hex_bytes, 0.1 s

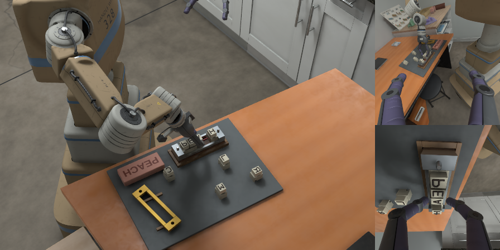R 6 1316 1020, 40 89 23, -47 -1 88, 35, tips 0 -26 146, 0 25 147. L 39 1108 1376, -33 54 -77, -83 23 51, 126, tips 0 75 146, 0 -74 147. Base. Camera 2137, -1 78 63, 100 2 0

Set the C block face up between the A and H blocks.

7E37E874B8048797FDB87800800800800800800800800800800800800000800800800800800800800800800
